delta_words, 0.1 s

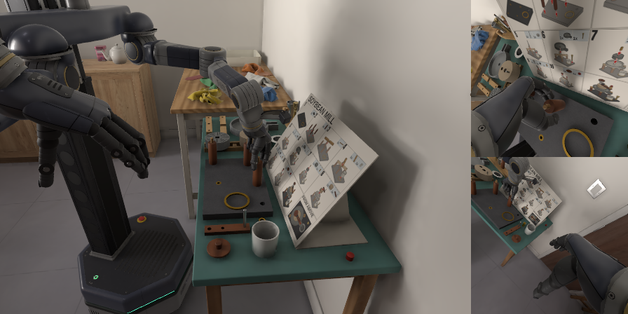R -191 207 317, 0 100 0, 94 0 34, 96, tips 15 -12 123, 21 106 124, 4 106 125, -13 107 122, -28 104 102. L 67 460 731, -14 96 -24, -48 -28 -83, 33, tips 15 -22 124, 24 -71 125, 6 -71 125, -10 -42 64, -22 -39 58. Base. Camera 1301, 0 51 86, 100 1 0

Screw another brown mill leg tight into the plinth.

R away 1 tipaway 0 L right 0 tipaway 0 close 1t500499500i500500500m500500500r500501500l500500501 B500500500
